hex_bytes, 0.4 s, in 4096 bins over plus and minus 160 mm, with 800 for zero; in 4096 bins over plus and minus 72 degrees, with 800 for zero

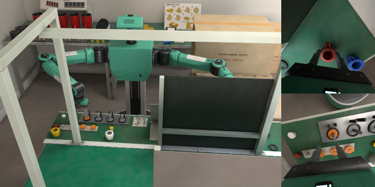R -433 1214 1540, -1 100 -1, 100 1 -9, 50. L 613 1250 1388, 0 100 0, -48 0 88, 52. Base. Camera 1293, -1 56 83, 100 2 0

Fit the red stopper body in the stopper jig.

5896008267F58078007858027FD7FF8008008009EC800800800
